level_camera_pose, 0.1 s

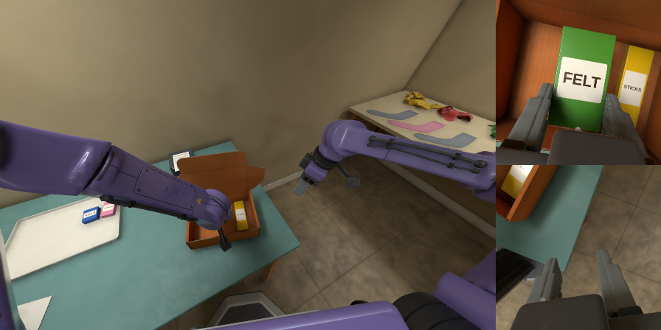R 170 436 319, -25 97 3, 54 11 83, 40. L -106 539 269, -10 92 38, 97 0 24, 54. Base. Camera 638, 0 72 69, 100 0 0
R543609330475597503554511583040 L474635317490592538597500524054 B500500500

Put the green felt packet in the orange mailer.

R542609330 L478650319492591540598500519050
